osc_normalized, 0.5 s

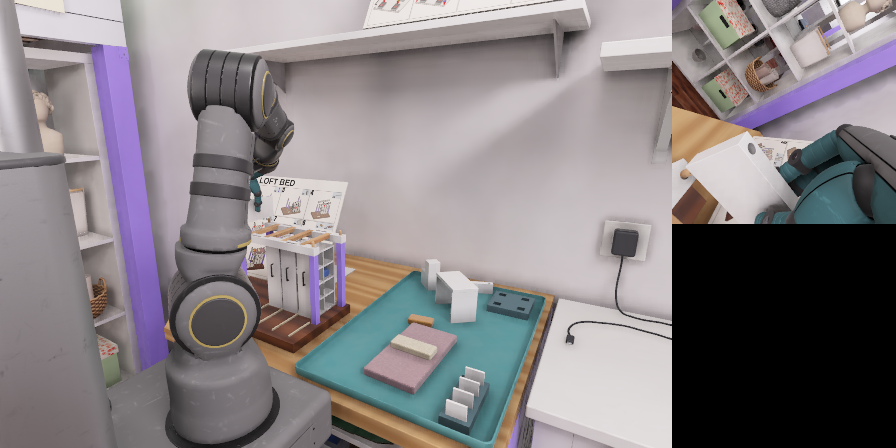R 419 285 238, 24 6 -97, 11 99 8, 9, tips 12 27 105, 21 48 106, 6 51 105. Base. Camera -244 -393 438, 80 54 -26, 56 -83 -2

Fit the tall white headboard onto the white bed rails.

[0.001, -0.001, -0.039, 0.000, 0.000, 0.000, 1.00, 0.000, 0.000, 0.000, 0.000, 0.000, 0.000, 0.000, 0.000, 0.000, 0.000, 0.000, 0.000]
